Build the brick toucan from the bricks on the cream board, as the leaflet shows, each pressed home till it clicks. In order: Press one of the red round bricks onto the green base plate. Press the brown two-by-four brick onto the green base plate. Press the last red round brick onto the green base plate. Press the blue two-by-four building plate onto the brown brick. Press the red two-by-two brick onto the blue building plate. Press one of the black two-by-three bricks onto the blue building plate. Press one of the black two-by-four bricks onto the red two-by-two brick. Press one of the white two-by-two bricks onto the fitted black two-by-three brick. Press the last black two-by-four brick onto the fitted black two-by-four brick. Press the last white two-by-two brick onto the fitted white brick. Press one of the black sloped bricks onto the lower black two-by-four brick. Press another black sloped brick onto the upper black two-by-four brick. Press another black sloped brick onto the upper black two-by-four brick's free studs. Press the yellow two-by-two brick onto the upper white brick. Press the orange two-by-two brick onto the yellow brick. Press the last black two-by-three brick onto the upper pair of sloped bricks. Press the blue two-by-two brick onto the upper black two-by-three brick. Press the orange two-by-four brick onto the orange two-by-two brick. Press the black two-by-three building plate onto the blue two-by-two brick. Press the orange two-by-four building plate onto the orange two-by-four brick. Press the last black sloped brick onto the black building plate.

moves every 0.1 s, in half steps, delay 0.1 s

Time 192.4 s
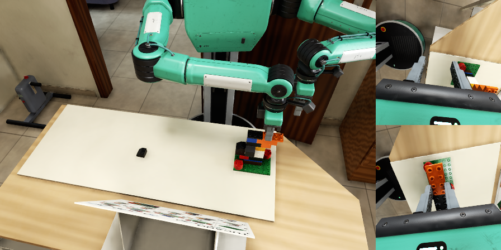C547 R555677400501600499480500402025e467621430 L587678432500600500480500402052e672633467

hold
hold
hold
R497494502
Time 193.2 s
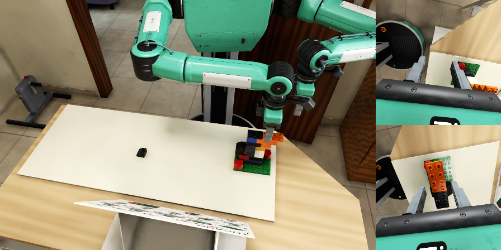C547 R554673401501600499480499402052e463618430 L587678432500600500480500402052e672633467

R400494515500502500500
R388514517e395502518
R385530517
R388536517501502502500
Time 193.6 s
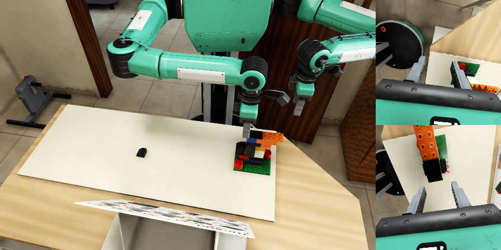C547 R532673404501600499479499402052e440618433 L586678432500600500480500402052e672633467

R388542517
R389542515500502500500
R387542516500502500500
R388544517
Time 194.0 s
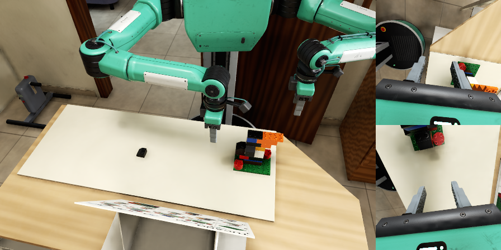C547 R507683407501600499478499403052e418624443 L587678432500600500480500402052e672633467

R388542517501502502500
R390542516
R390542516500502500500e424512566
R388544517e432508566
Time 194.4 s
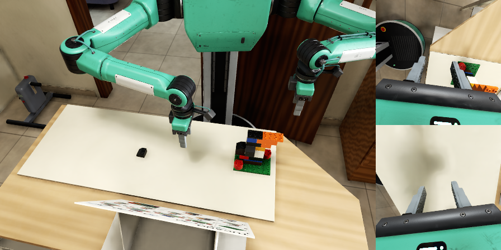C547 R483692410500600500476500403052e399628457 L587678432500600500480500402052e672633467

R390542516501502502500
R393540514
R401536512500502500500
R414534514
